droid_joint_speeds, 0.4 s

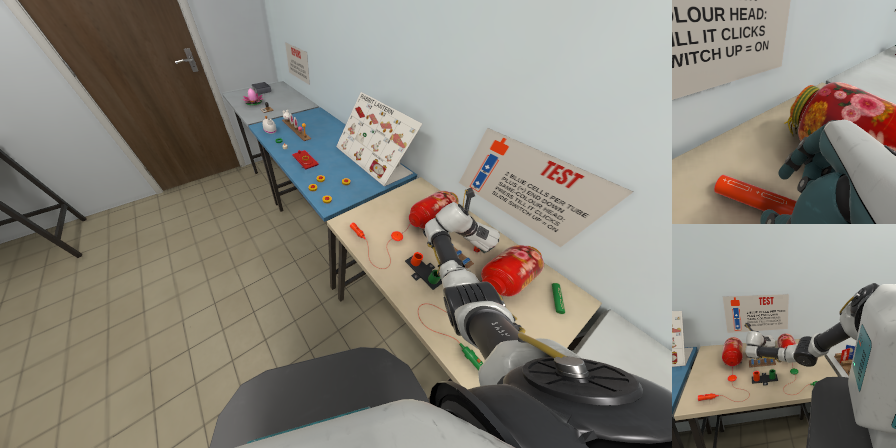R joints 29 26 46 -31 -81 137, 439 -636 44, 26 -44 -86, -71 -69 14, 19, tips 15 23 125, 15 71 125, 6 43 74, -10 41 66, -21 39 60. Torso joints 391. Base. Camera 75 -22 690, 64 -14 -76, -21 -98 0

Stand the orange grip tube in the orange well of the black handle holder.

[-0.01, 0.00, -0.07, -0.01, 0.07, 0.05, 0.80, 0.000, 0.000, 0.000, 0.000, 0.000, 0.000, 0.000, 0.000, 0.000, 0.000, 0.000, 0.000, 0.000, 0.000, 0.000, 0.000, 0.000, 0.000, 0.000]
